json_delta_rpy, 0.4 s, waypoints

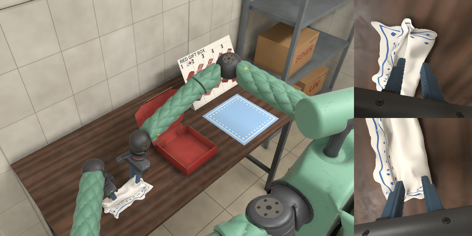R 681 304 51, 0 25 -97, 100 2 0, 29. L 682 431 51, 0 -21 -98, 100 2 0, 26. Base. Camera -82 777 1214, 53 -51 -68, -70 -72 0

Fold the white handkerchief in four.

{"right": {"position": {"x": -3.8, "y": -0.2, "z": -19.4}, "rotation": {"roll": -0.1, "pitch": 0.1, "yaw": -0.5}, "grip": 0.33}, "left": {"position": {"x": -3.7, "y": 0.2, "z": -18.1}, "rotation": {"roll": 0.3, "pitch": -0.2, "yaw": 0.0}, "grip": 0.29}}
